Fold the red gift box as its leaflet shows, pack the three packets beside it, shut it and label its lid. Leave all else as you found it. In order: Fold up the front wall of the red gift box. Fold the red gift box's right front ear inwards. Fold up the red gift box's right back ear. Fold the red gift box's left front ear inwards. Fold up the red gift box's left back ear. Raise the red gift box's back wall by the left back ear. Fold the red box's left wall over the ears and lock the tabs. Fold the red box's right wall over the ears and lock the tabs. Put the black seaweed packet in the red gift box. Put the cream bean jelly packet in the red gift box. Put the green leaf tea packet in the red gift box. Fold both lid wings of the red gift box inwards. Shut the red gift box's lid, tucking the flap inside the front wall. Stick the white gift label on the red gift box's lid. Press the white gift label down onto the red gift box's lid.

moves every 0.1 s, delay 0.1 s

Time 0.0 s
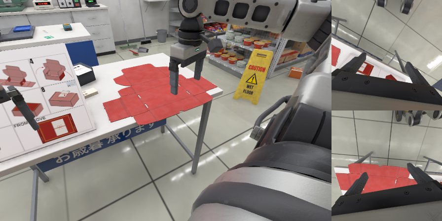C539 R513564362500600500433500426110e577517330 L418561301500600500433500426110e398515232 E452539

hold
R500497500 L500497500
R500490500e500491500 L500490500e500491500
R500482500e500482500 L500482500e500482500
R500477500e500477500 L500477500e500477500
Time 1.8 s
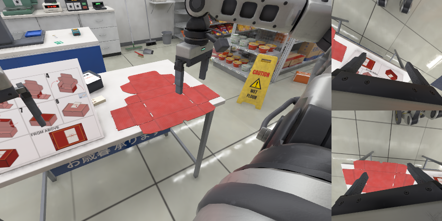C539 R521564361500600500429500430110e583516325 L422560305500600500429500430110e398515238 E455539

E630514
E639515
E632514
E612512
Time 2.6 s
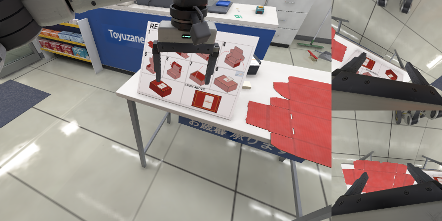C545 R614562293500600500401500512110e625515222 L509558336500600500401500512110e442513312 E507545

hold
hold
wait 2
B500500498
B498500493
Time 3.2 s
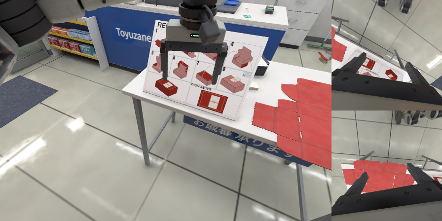C545 R616562291500600500401500514110e624514219 L512558336500600500401500514110e444513314 E508545

B496500484
B494500475
R501500499 L501500499 B492500465
L501500500 B489500457
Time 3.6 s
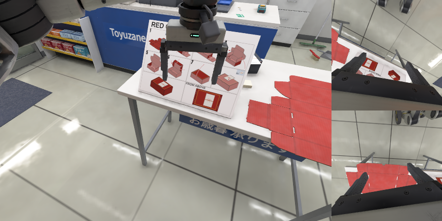C545 R616562291500600500401500514110e624514220 L512558336500600500401500514110e444513314 E508545

B487501449
R500499499 B486501443
R500499499 B485501436
L501500500 B483501431
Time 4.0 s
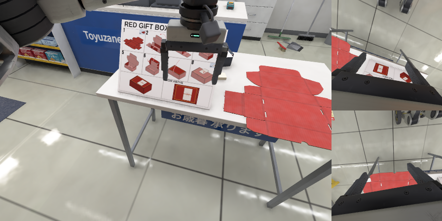C545 R616562291500600500401500514110e624515219 L512558336500600500401500514110e444513314 E508545

B482501426
R500500499 B481501422
B480502419
B480502418
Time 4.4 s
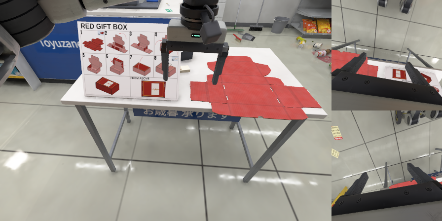C545 R616562291500600500401500514110e625515219 L512558336500600500401500514110e444513314 E508545

B480502417
L500500500 B480501417
B480501418
B481501421
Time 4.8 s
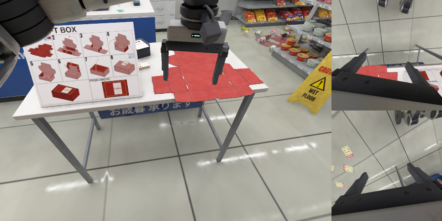C545 R616562290500600500401500514110e624516214 L512558336500600500401500514110e447513314 E508545

B482502425
B483501429
B484501434
B485501440
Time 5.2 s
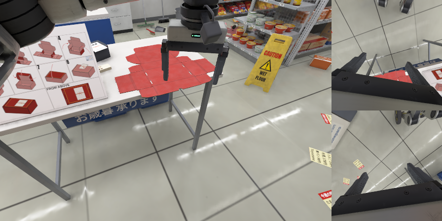C545 R616562291500600500401500514110e624516215 L512558336500600500401500514110e446513314 E508545

L499500500 B487501448
B489500455
R499500501 B491500463
B493500471
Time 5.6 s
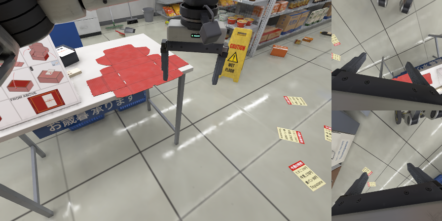C545 R616562291500600500401500514110e624515217 L512558336500600500401500514110e445513314 E508545

B495500480
L499500501 B498500490
R500500501 L499500501 B502500497
B509500497
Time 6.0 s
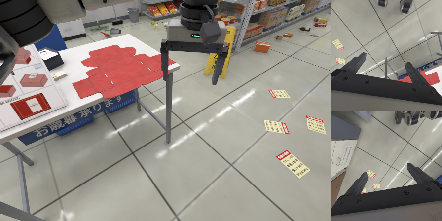C545 R616562291500600500401500514110e624515220 L512558336500600500401500514110e444513314 E508545

B518500494
B527500491
B536500488
B545499485
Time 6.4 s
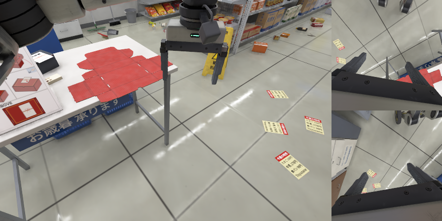C545 R616562291500600500401500514110e625515221 L512558336500600500401500514110e445513316 E508545

B552499482
B558499480
B562499479
B566499478
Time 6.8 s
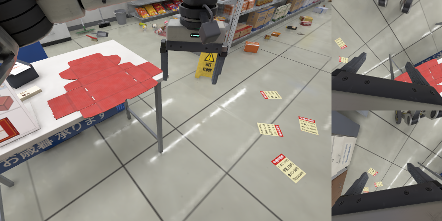C545 R616562291500600500401500514110e625515222 L512558336500600500401500514110e445513318 E508545

B569498476
B570498476
B570498476
B568499477
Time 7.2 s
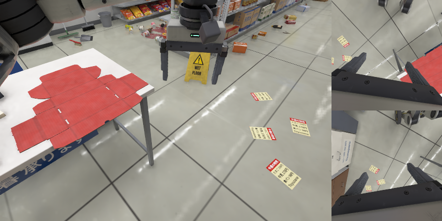C545 R616562291500600500401500514110e625515222 L512558336500600500401500514110e445513318 E508545

B565499478
B561499479
B556499481
R500500500 B550499483
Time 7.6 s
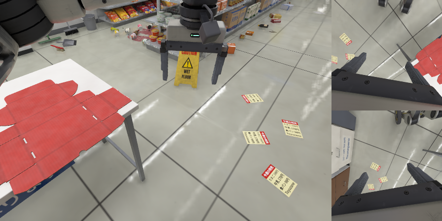C545 R616562291500600500401500514110e624515219 L512558336500600500401500514110e444513314 E508545

B542499486
B534500489
B525500492
B515500494
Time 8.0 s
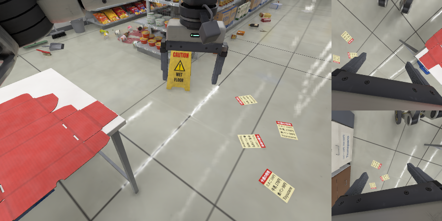C545 R616562291500600500401500514110e624514220 L512558336500600500401500514110e444513315 E508545

hold
B501500504
B501500514
B502500524
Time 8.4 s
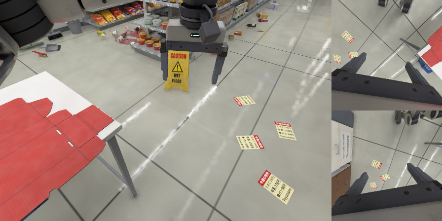C545 R616562291500600500401500514110e624514220 L512558336500600500401500514110e444513314 E508545

L499501501 B503500533
R499500500 B503500541
R499500501 L499500500 B504500549
B504500557
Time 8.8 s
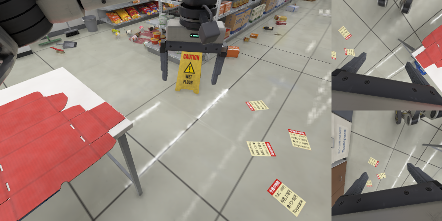C545 R616562291500600500401500514110e624514223 L511558336500600500401500514110e442513313 E508545

B505500564
L499500500 B505501570
B506501574
R499500501 B506500578
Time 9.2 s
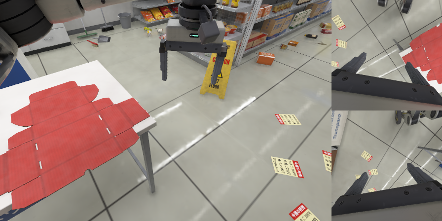C545 R616562291500600500401500514110e624514220 L511558336500600500401500514110e443513314 E508545

B506500580
B506500582
B506501582
B506501581
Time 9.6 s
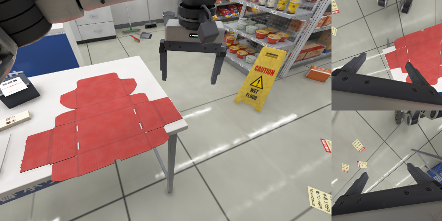C545 R615562291500600500401500514110e624513220 L511558336500600500401500514110e443513314 E508545

B506501579
B505500576
B505500572
B505500566
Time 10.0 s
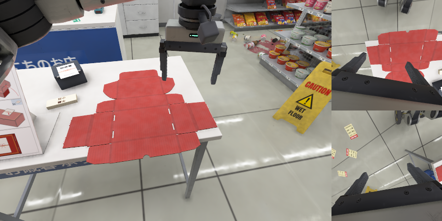C545 R615562291500600500401500514110e624513224 L511558336500600500401500514110e441513312 E508545

B505500560
B504500553
R501500499 B503500545
B502500536
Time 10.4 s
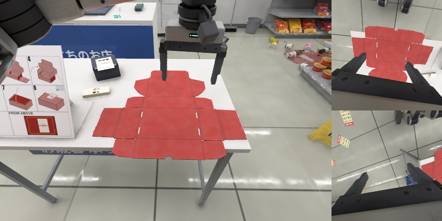C545 R615562291500600500401500514110e624514222 L511558336500600500401500514110e442513313 E508545

L501500500 B502500527
R500500499 B502500518
R501500499 L502500500
hold
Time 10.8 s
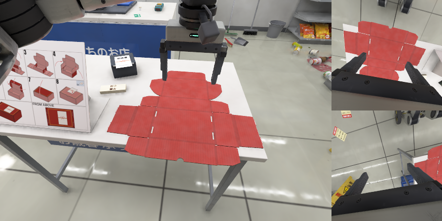C545 R616562291500600500401500514110e624514220 L511558336500600500401500514110e444513314 E508545

hold
hold
L499500500
hold
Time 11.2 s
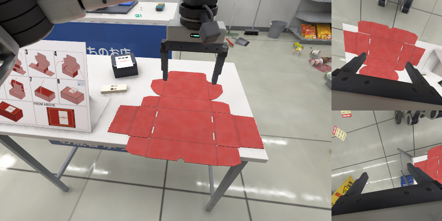C545 R616562291500600500401500514110e624515220 L512558336500600500401500514110e444513314 E508545

hold
L498514507501512498500
L496527514503525496497
L495534517504530495500
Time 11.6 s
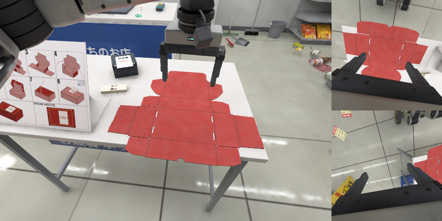C545 R616562291500600500401500514110e624515220 L511562338502600501403501526109e443514314 E508545

L496533516504530495497
L496533516504530495500
L496533516504530495497e489519501
L496532516504530495500e490517500
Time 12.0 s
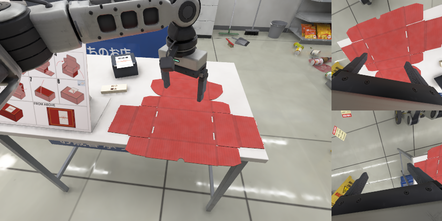C545 R616562291500600500401500514110e624515220 L509578346512599504428506569101e436526315 E508545

L496532516504530496500
L496533516504530496500
L496532515503530495495
L496532515503530495500
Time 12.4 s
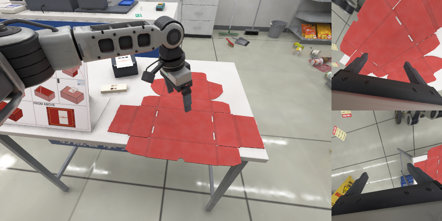C545 R616562291500600500401500514110e624514220 L507592353520598502465505594096e434535315 E508545

L496532515504530495494
L496532515504530495500
L495530514504528495500
L497519508503518497500
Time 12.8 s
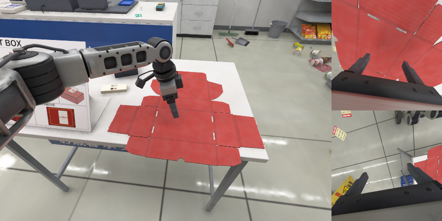C545 R616562291500600500401500514110e624514220 L506604358526597497503502600090e435542315 E508545

L499507502
hold
hold
hold
R500501500
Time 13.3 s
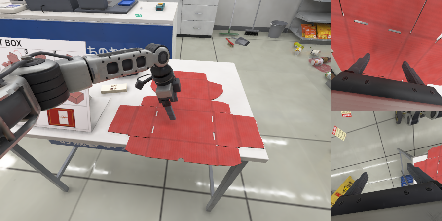C545 R616562291500600500401500514110e624514220 L505607359527596496514500599090e437545314 E508545

R500503500500500501500
R499507501501500503500
R498510501502500504500e502510497
R497514502502499505500e502511497
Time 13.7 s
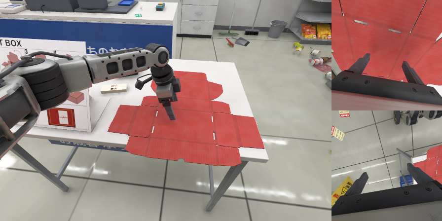C545 R615565291496600501401496514110e625517219 L505607360527596496514500599090e437545314 E508545

R495517503502498506500e502514499
R493521505503498507500e503522498
R489523507504497508500e503525500
R484525510504496509500e502526504
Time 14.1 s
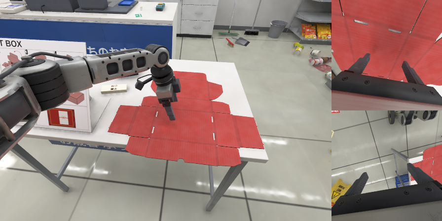C545 R613573293488599505401487511110e626524218 L505608360527596496514500599090e437546314 E508545

R479527513504494510500e502528507
R473527516505493510500e500529510
R466527519505491510500e499528515
R460526521505489510500e497530520
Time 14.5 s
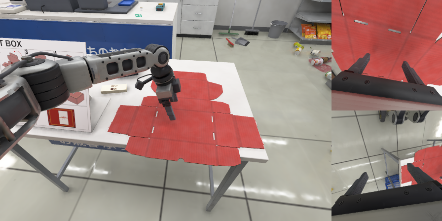C545 R603584299473596509404473501110e626535221 L505607360527596496514500599090e437545314 E508545

R454523524506487510500e495529525
R447521524507486509500e494524527
R442517525507484508500e492521532
R438513524507482507500e489518538
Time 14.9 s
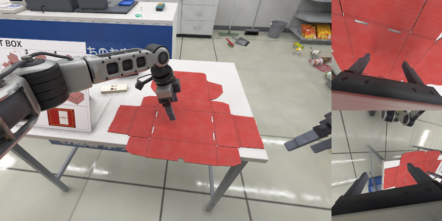C545 R579594310456589510412460476110e623549236 L505607360527596496514500599090e437545314 E508545

R436510522508480505500e487513540
R436507518509479503500e485508542
R437505514509479502500e484500543
R439503511508478500500e482496543
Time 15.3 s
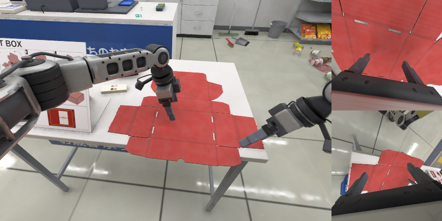C545 R551598319449586506426460446110e617553254 L505608359527596496514500599090e437545314 E508545

R444502507509478497500e480492542
R449503503509479496500e479486540
R456504501509479495500e479481537
R463504500509480493500e478478534
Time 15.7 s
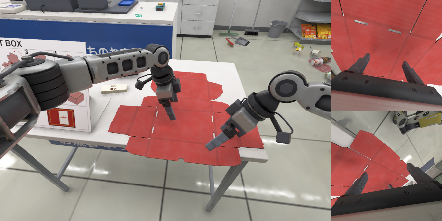C545 R529599321453588501446473420110e608547271 L505607360527596496514500599090e437545314 E508545

R470505498508482492500e478477530
R477506498508483491500e480475525
R484507499508484491500e479476522
R489506500507486491500e481476518
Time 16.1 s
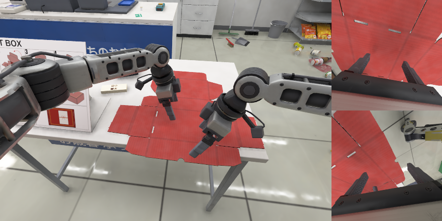C545 R519602320465594501467489406110e599537283 L505607360527596496514500599090e437545314 E508545

R494505500506488492500e482478515
R497504501505490492500e485480511 Le499497500
R499504502505492493500e486482509
R501503502504493494500e490485506
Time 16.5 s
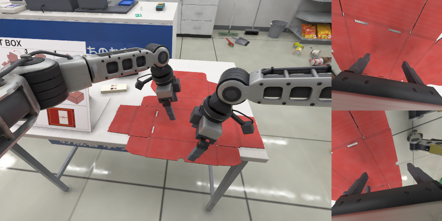C545 R517603320475597504480499402110e594530287 L505607359527596496514500599090e437545314 E508545

R501502501503495496500
R501501501502497498500
Re498496501
R500501500500500499500
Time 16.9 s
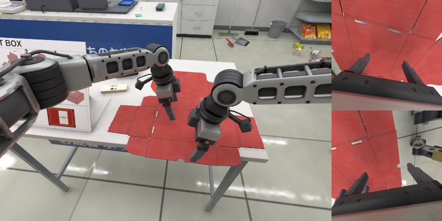C545 R517604321479598506487504401110e590526289 L505608359527596496514500599090e437545314 E508545

R500500500
hold
hold
R500510500 L500509501
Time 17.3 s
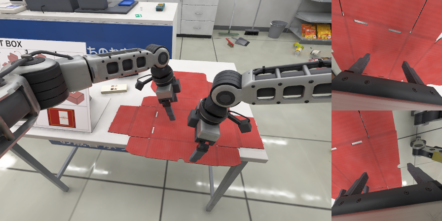C545 R517605321480598506486504401110e590525289 L505608359527596496514500599090e437545314 E508545

R500521501 L500518501
R500525501 L500522501
R500522501 L500519501
R501519500 L500516500
